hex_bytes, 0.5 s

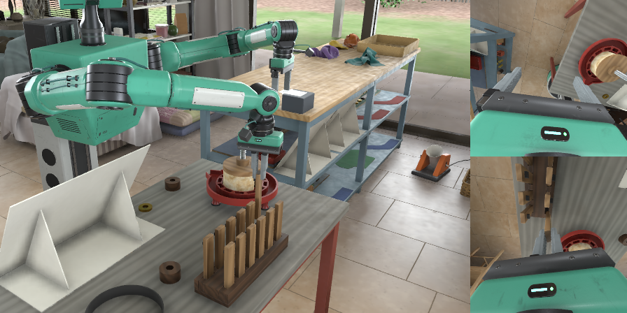R 74 554 1121, 0 100 -1, -95 1 31, 11. L 172 465 1615, 0 100 -1, -44 -1 -90, 110. Base. Camera 768, 1 41 91, 100 -2 0

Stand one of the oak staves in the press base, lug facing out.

6BD8CA6677F37EB366FEF800800800800800800000800800800
